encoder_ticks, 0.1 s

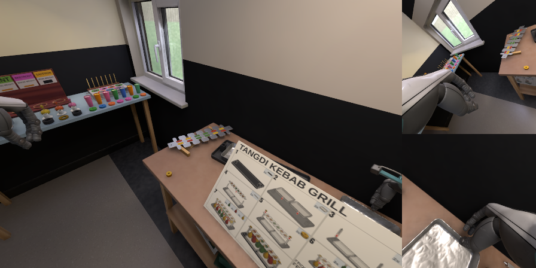R joints 3 55 21 87 37 -84 41, 384 -624 60, -12 19 -97, 53 -81 -23, 15, tips 15 32 124, 21 62 126, 4 62 125. L joints 85 71 -50 111 74 -88 34, 491 369 333, 0 0 -100, -100 0 0, 10, tips 15 -35 125, 21 -59 125, 4 -59 125. Torso joints 321. Base. Head -6 36. Camera 150 -9 572, 80 -8 -59, -10 -99 0
2087,2671,2284,3037,2473,1092,2518,15,15,32,124,21,62,126,4,62,125,3012,2858,1477,3305,2894,1046,2438,10,15,-35,125,21,-59,125,4,-59,125,321,0,0,2048,1982,2462

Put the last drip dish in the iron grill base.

2084,2654,2270,3022,2455,1122,2518,15,15,32,124,21,62,126,4,61,125,3012,2858,1477,3305,2894,1046,2438,10,15,-35,125,21,-59,125,4,-59,125,321,0,0,2048,1982,2462
